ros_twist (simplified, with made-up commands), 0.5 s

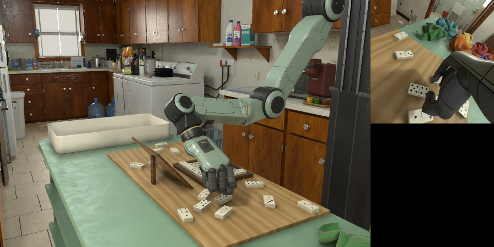R 543 284 49, -13 -6 -99, -36 93 -1, 16, tips 22 32 129, 23 81 131, 8 53 89, -13 48 80. Camera 816 1125 446, -20 -95 -22, -98 21 0

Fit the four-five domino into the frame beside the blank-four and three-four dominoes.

twist: {linear: {x: 0.001, y: 0.002, z: -0.002}, angular: {x: -0.01, y: 0.00, z: 0.48}}
gripper: {position: 0.016}
thumb: {thumb_x: 0.000, thumb_y: 0.000, thumb_z: 0.000}
index: {index_x: 0.000, index_y: 0.000, index_z: 0.000}
middle: {middle_x: 0.000, middle_y: 0.000, middle_z: 0.000}
ring: {ring_x: 0.000, ring_y: 0.000, ring_z: 0.000}
